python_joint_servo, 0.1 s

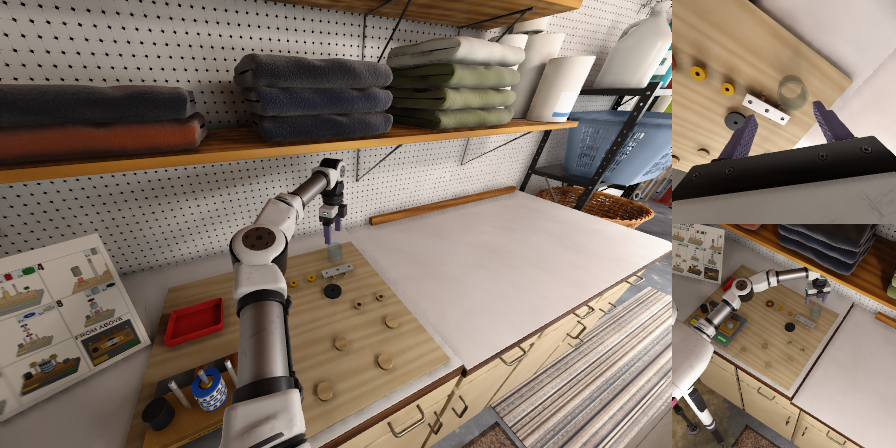R joints 0 105 95 48 75 96 86, 852 -277 134, -1 -1 -100, 71 -70 0, 78. Torso joints 675. Base. Camera 253 -35 557, 79 -33 -51, -39 -92 0
arm.servo_j([-0.005, 1.826, 1.653, 0.838, 1.317, 1.680, 1.509])
arm.gripper.move(0.078)
torso.move(0.675)
base.move(0.000, 0.000, 0.000)

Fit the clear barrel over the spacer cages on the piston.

arm.servo_j([0.052, 1.809, 1.668, 0.745, 1.336, 1.675, 1.548])
